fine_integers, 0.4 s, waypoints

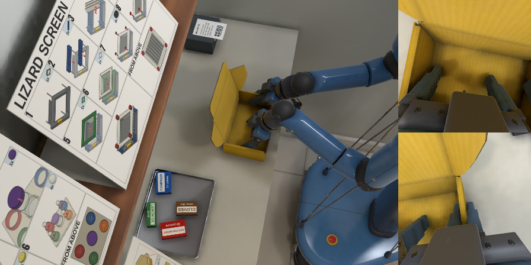R 507 -95 910, 67 -6 -74, -4 -100 4, 15. L 504 46 900, 45 -1 -89, -3 -100 0, 94. Base. Camera 427 880 2506, 13 -44 -89, -97 -23 -3
50720,-9455,91018,28844,-351,11094,1476,50352,4608,89959,30498,-424,7259,9373,0,0,0

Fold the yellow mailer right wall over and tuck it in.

50933,-9512,88465,28704,-304,11010,963,50211,4608,88753,30566,-503,6855,9376,-2,5,2
